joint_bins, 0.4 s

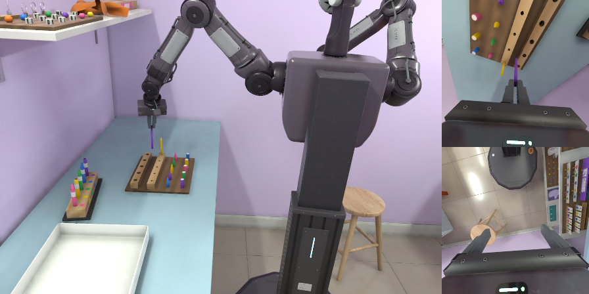R joints 144 1 -132 118 -32 33 -158, 375 -4 243, 0 0 -100, 0 100 0, 110. L joints 20 141 -86 112 -2 20 115, 191 660 208, 35 17 -92, -42 91 1, 6. Torso joints 771. Base. Camera -1087 207 730, 90 11 -42, 14 -99 5

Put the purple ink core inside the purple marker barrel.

128 128 128 128 128 128 128 255 136 135 123 94 112 152 165 8 128 128 128 128
